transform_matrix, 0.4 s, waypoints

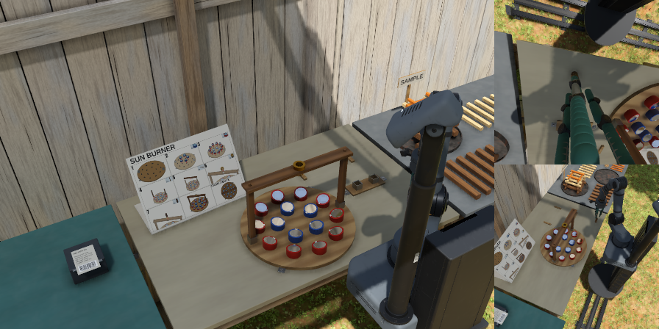R 333 -287 101, 0 0 -100, -79 61 0, 36. Base. Camera -665 893 1409, 71 -35 -62, -47 -88 -4
matrix: -0.612 -0.791 -0.002 0.333 -0.791 0.612 0.004 -0.287 -0.002 0.004 -1.000 0.101; gripper: 0.036
base: 0.000 0.000 0.000

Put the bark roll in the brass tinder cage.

matrix: -0.613 -0.790 0.000 0.331 -0.790 0.613 0.003 -0.288 -0.002 0.002 -1.000 0.057
